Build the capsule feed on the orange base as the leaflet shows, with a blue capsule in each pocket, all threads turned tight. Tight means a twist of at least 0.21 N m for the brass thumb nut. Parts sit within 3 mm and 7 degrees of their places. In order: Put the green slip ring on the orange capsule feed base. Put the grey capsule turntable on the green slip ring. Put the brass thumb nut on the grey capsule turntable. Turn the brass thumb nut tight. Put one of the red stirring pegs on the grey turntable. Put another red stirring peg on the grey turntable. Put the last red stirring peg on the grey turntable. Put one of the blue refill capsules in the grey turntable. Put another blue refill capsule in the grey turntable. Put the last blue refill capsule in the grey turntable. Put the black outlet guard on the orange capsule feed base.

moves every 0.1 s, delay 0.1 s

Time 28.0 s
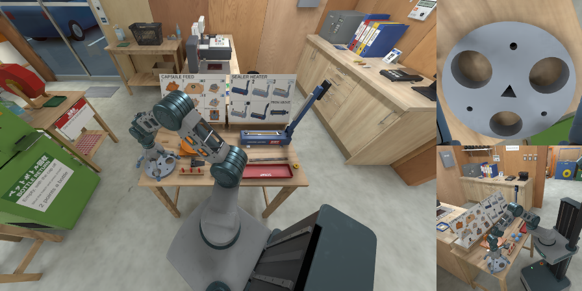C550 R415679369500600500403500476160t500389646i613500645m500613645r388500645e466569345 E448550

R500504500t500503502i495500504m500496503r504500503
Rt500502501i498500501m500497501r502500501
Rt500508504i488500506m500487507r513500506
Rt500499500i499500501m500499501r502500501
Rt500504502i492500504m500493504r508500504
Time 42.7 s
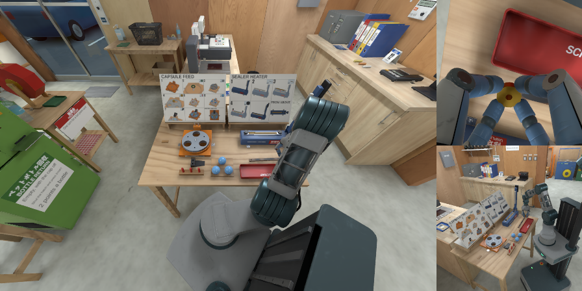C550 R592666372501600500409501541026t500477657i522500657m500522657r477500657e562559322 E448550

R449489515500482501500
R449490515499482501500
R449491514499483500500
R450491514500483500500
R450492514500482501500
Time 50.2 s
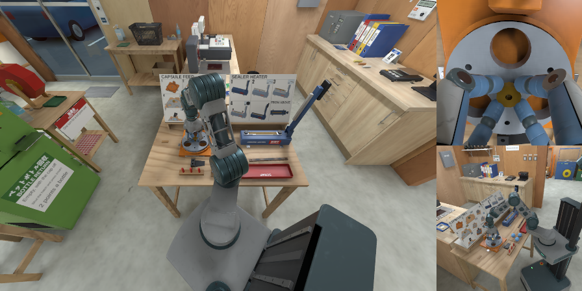C550 R464669410500600500574500433027t500477657i523500658m500522658r477500657e491561358 E448550

R499499501500457500500t500495500i504500500m500504500r495500500
R500499500500447500500t500496500
R500500500500445500500r498500500
R500500500500445500500i503500500m500503500r499500500
R501500500500445500500t500499500r499500500
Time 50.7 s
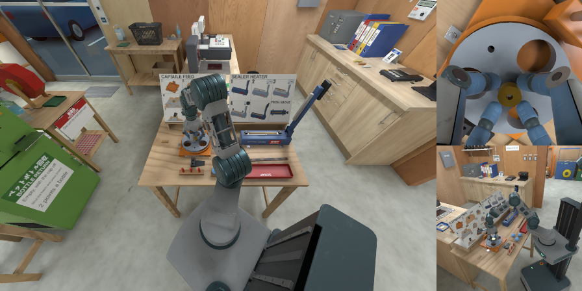C550 R464669410500600500600500499036t500472657i527500658m500527658r472500657e493562358 E448550

R500500499500445500500e505504500
R500500500500445500500
R500500500500445500500
R499500500500445500500
R500500500500445500500
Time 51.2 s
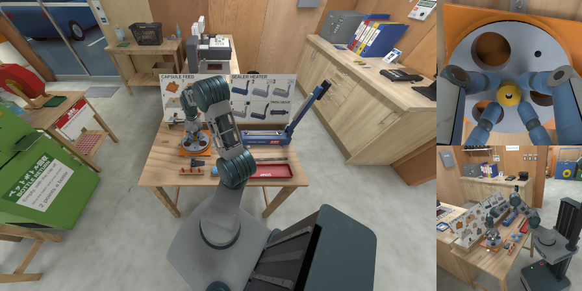C550 R464669410500600500554500584039t500471657i529500658m500529658r471500657e494563358 E448550

R501500500500445500500
R500500500500445500500e504505500
R499500500500445500500
R500500500500445500500
R500500500500445499500
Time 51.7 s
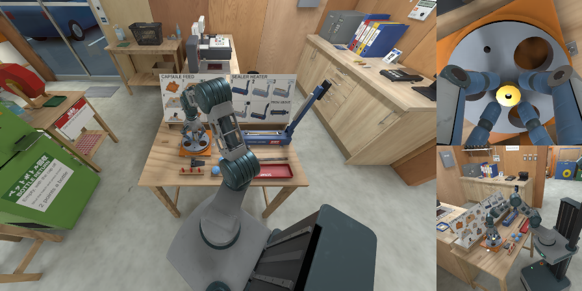C550 R464669410500600500457500590040t500471657i529500658m500529658r471500657e496565358 E448550

R500500500500445499500
R500500500500445500500
R500500500500445500500
R500500500500445500500e504505499
R500500500500446500500
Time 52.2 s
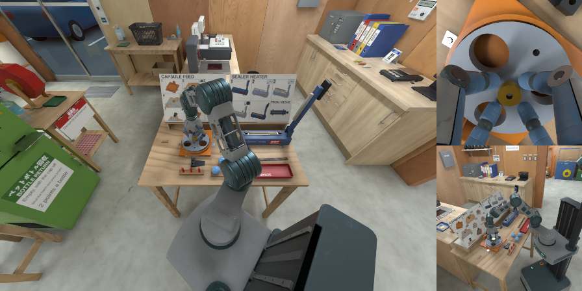C550 R464669410500600500401500511040t500471657i529500658m500529658r471500657e496565358 E448550

R500500499500446500500
R499500500500445500500
R499500500500445500500
R501500500500445500500
R500500500500445500500
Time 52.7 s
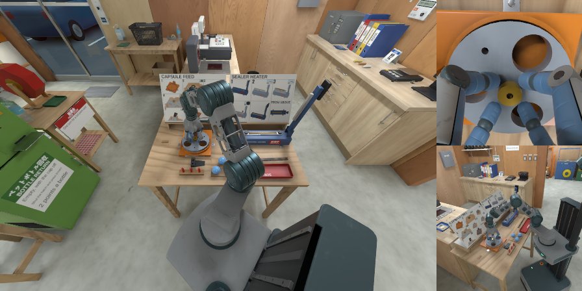C550 R464669410500600500438500422040t500471657i529500658m500529658r471500657e497567358 E448550

R500500500501445500500e503504498
R500500500501449500500
R501499499500468500500
R499499500500488500500
R499500500500498500500
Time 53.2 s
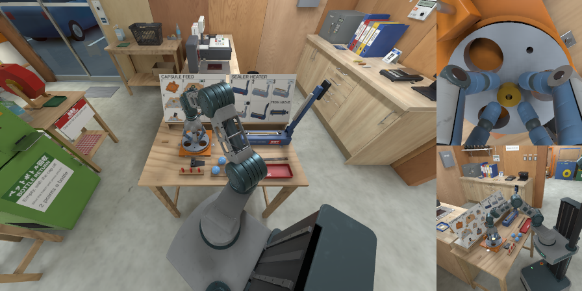C550 R464669410500600500521500402040t500471657i529500658m500529658r471500657e498568357 E448550

R500500500
Rt500504501i494500500m500494500r504500501
Rt500504501
Rt500505500i494500500m500494500r504500500
Rt500506500i494500500m500494500r506500500
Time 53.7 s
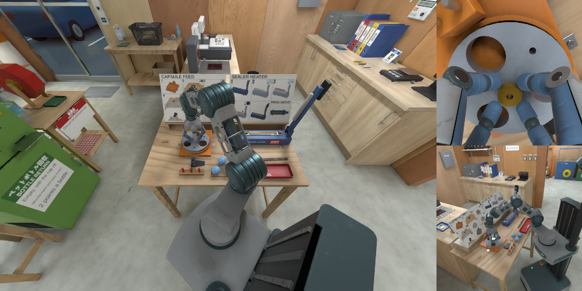C550 R464669410500600500523500403033t500473658i526500658m500526658r474500658e498568357 E448550

Rt500506499i499500499m500499499
Rt500502499i497500498m500497498r501500499
Rt500505497i490500495m500489495r508500496
Rt500509495i484500493m500483493r513500493
R500500500500504500500
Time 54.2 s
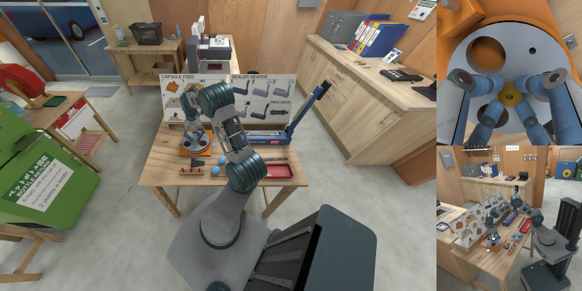C550 R464669410500600500523500403028t500477658i524500657m500524658r477500657e498568357 E448550

R500500500500523500500
R500499500500543500500i486500494
R500499500500553500500i485500494m500484493r513500494
R500500500500556500500t500510496i483500493m500482492r515500493
R500500500500556500500t500511495i481500491m500481491r517500492e500500500
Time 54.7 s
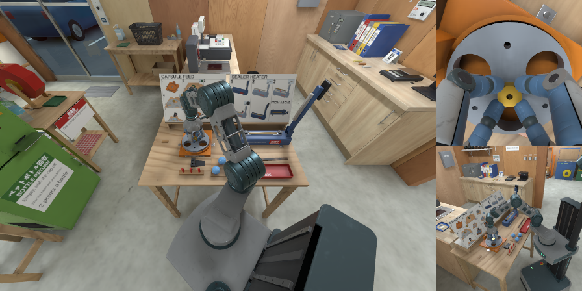C550 R464669410500600500461500408027t500477657i523500658m500523658r477500657e498567358 E448550

R500500500500556500500t500512495m500480491
R500499500500556500500
R499500500500556500500
R499500500500556500500
R499500500500556500500e500500500
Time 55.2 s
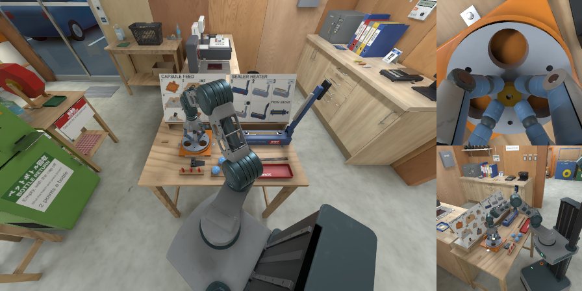C550 R464669410500600500401500486026t500478657i523500658m500523658r477500657e497566358 E448550

R499500500500556500500
R500500500500556500500
R500500500500556500500
R500500500500556500500
R500500500500556500500
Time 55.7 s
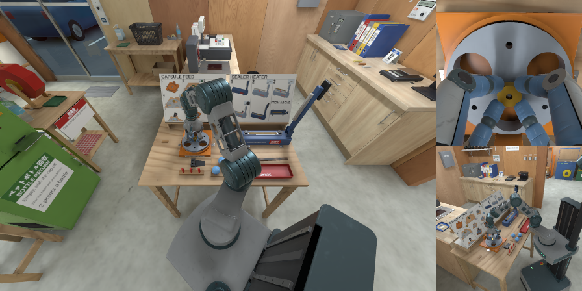C550 R464669410500600500437500578026t500478657i523500658m500523658r477500657e496565358 E448550

R499500501500556500500
R499500500500556500500e499500500
R500500500500556500500
R500500500500555500500
R500500501500556500500
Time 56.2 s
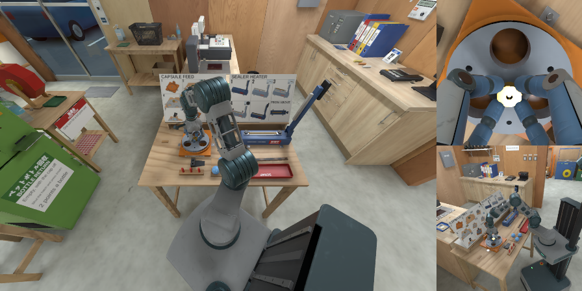C550 R464669410500600500534500594026t500478657i523500657m500523658r477500657e495564358 E448550

R500500500500556500500
R500500500500556500500
R500500500500556500500e499499500
R500500500500556500500
R500500500500556500500
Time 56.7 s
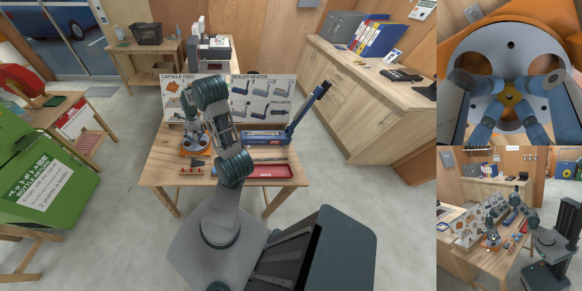C550 R464669410500600500598500519026t500478657i523500657m500523658r477500657e493562358 E448550

R500500500500556500500
R500500500500555500500
R500500500500552500500
R500500500500533500500
R500500500500512500500
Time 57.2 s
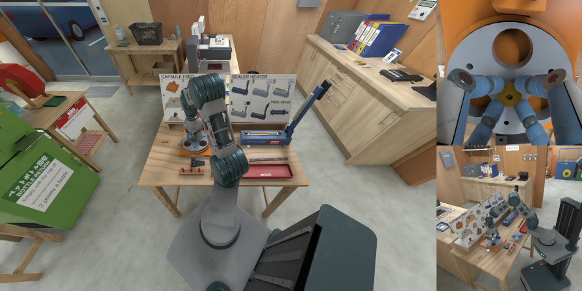C550 R464669410500600500572500430026t500478657i523500657m500523658r477500657e491561359 E448550

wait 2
Rt500509496i486501494m500484493r514501494
Rt500503499i495500498m500495498r505500498
R500500499t500499500i501500500m500501500r499500500
Rt500497500i503500500m500503500r497500500
Rt500495500i505500500m500505500r495500500
Rt500494500i506500500m500506500r494500500
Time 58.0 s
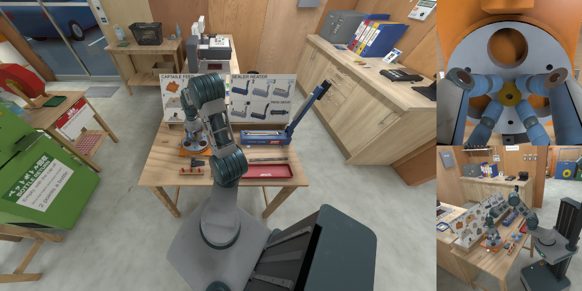C550 R464669410500600500569500427031t500475658i525500658m500525658r475500657e491561358 E448550

Rt500496500m500504499r496500500
Ri502500500
R500500500500497500500e504502500
R500500500500478500500
R501500500500457500500
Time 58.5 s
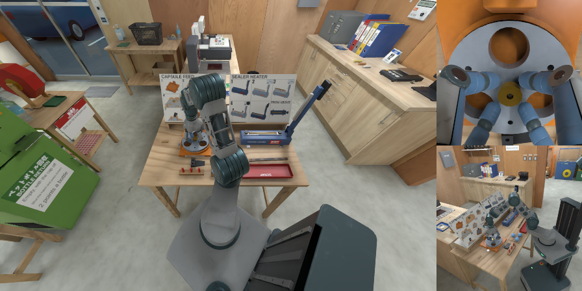C550 R464669410500600500573500431041t500470657i530500658m500530657r470500657e491561359 E448550

R499500500500446500500
R499500500500444500500
R500500500500444501500
R501500500500444501500
R500499500500444500500e506504499
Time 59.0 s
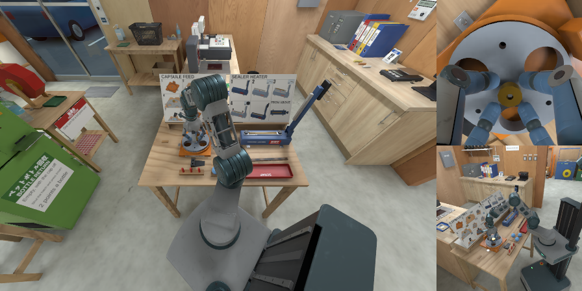C550 R464669409500600500597500522041t500470657i530500658m500530657r470500657e493562359 E448550

R500499500500445500500
R500500500500445500500
R500501501500444500500
R500500500500444500500
R500499500500445500500
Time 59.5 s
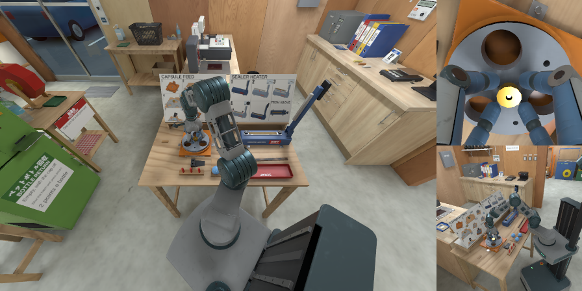C550 R464669410500600500531500595041t500470657i530500658m500530657r470500657e495564358 E448550

R500500500500445500500
R499500500500444500500e503505500
R500500500500444500500
R501500500500444500500
R500500500500444500500
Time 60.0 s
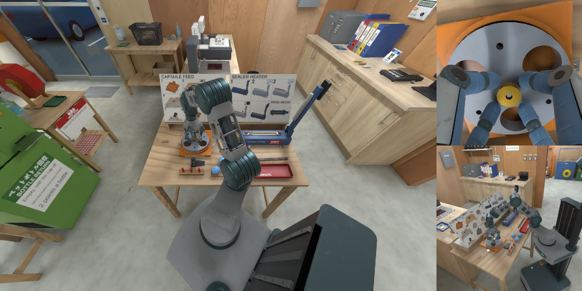C550 R464669410500600500435500576041t500470657i530500658m500530657r470500657e496565358 E448550

R500500499500445500500
R500500499500445500500
R500500500500444500500e502503500
R500500500500444500500
R500500500500445500500
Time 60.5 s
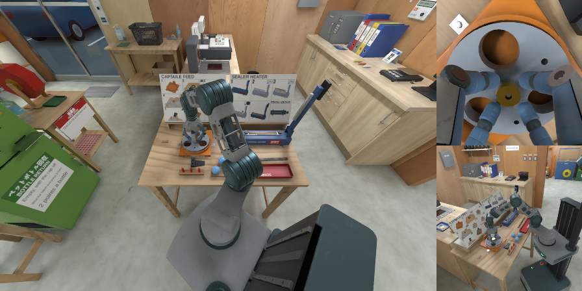C550 R464669410500600500401500484041t500470657i530500658m500530657r470500657e497566358 E448550

R499500500500444500500
R499500500501444500500e503504498
R501500500501444500500
R501500500500445500500
R499500500500445500500
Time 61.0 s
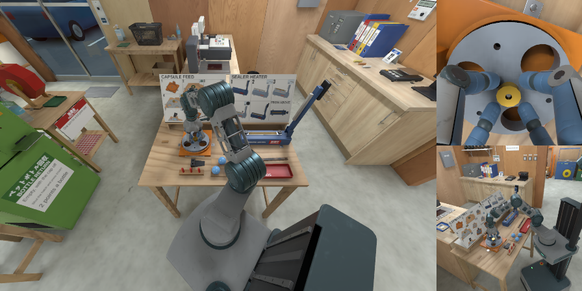C550 R464669410500600500463500407041t500470657i530500658m500530657r470500657e498567358 E448550

R500500500500448500500
R501499500500467500500
R500500500500488500500
hold
hold
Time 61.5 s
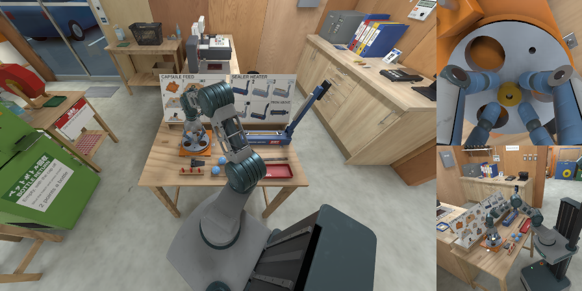C550 R464669409500600500522500402041t500470657i530500658m500530657r470500657e498568358 E448550

Rt500505500i494500499m500495500r505500500
hold
Rt500505500i494500500r505500500
Rt500505500i495500500m500495500r505500500
Rt500501500i501500500m500495500r505500500
Rm500495500r502500500
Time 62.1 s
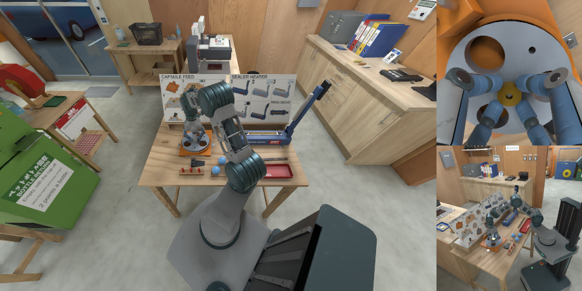C550 R464669410500600500522500402030t500476658i525500658m500525657r476500657e498568358 E448550

R500500500t500504498i493500498m500496498r504500498
Rt500510496i486500495m500490495r511500495
R500500500500503500500t500511496i485500494m500488494r513500494
R500500500501522500500
R500500500500544500500m500488494e501500499
R500500500500554500500t500510496i485500494m500487494r514500494
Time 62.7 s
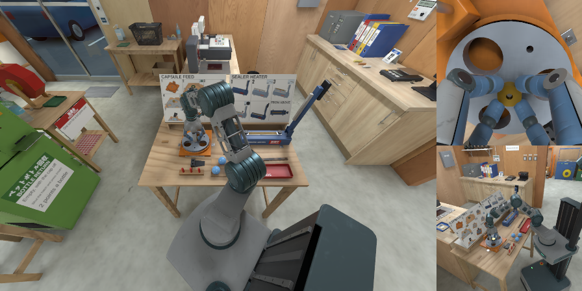C550 R464669410500600500509500400027t500477657i524500657m500523657r477500657e498567357 E448550

R500500500500556500500t500511495i484500493m500485493r515500493
R500500500500556500500t500512494i482500491m500483491r517500491
R500500500500556500500
R500499499500556500500r517500491e500500500
R500499499500556500500
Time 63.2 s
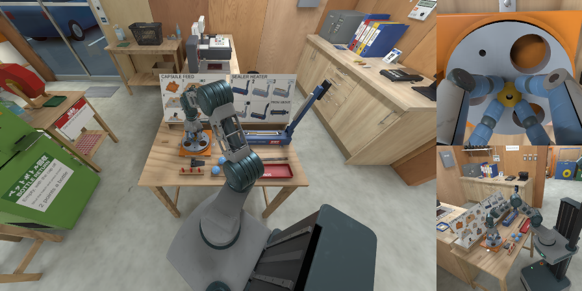C550 R464669410500600500420500440026t500477657i523500657m500523657r478500657e497566358 E448550

R500499499500556500500
R500499500499556500500
R500499500500556500500
R500499499500555500500
R500499499500556500500e499499500
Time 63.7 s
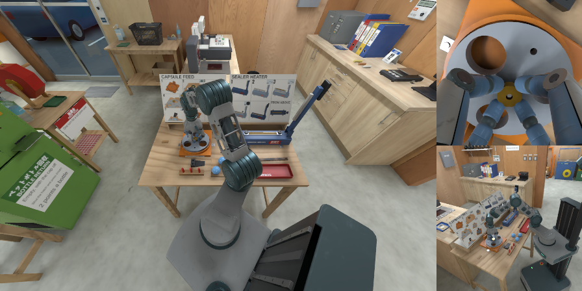C550 R464670410500600500407500537026t500477657i523500657m500523657r478500657e496566358 E448550

R500499499500556500500
R500499499500556500500
R499499499500556500500
R499499500500556500500
R499499500500555500500e500499500
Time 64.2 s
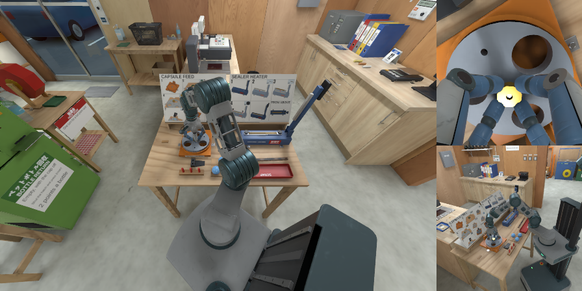C550 R464669410500600500484500599026t500477657i523500657m500523657r478500657e495564358 E448550

R500499500500555500500
R500499500501556500500
R499499500501556500500
R499499500500556500500
R500499500500556501500
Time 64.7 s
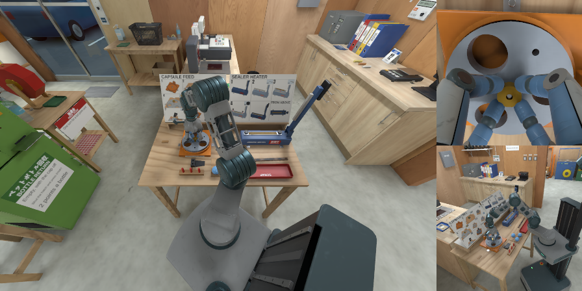C550 R464670410501600500576500565026t500477657i523500657m500523657r478500657e494563359 E448550

R500499500500556500500m499483492e500499499
R499499500500556500500m499483492
R500499500500556500500m499483491
R500499500500556500500m499483491
R500499500500552500500m498483491
